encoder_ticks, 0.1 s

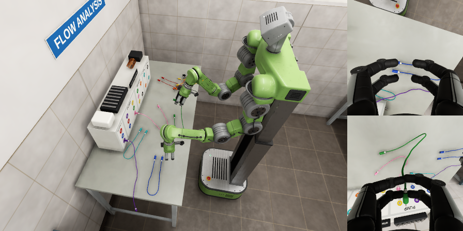R joints -25 -7 47 98 112 156 48, 484 -11 277, 36 15 -92, -3 99 15, 0, tips 15 -6 132, 18 4 131, -18 11 130, -18 -10 130. L joints 16 -11 61 58 127 139 35, 486 315 138, 0 0 -100, -24 97 0, 26, tips 18 21 130, 18 -21 131, -18 -21 131, -18 21 130. Torso joints 837. Base. Camera 356 909 1284, 11 -62 -78, -98 -17 0
1760,1972,2587,3166,3322,3824,2590,0,15,-6,132,18,4,131,-18,11,130,-18,-10,130,2232,1922,2744,2710,3493,3627,2445,26,18,21,130,18,-21,131,-18,-21,131,-18,21,130,837,0,0,2048

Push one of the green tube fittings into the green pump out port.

1751,2005,2667,2901,3237,3925,2511,0,19,22,102,18,-34,88,-18,-28,92,-18,29,92,2232,1923,2744,2710,3493,3627,2444,26,18,21,130,18,-21,131,-18,-21,131,-18,21,131,837,0,0,2048
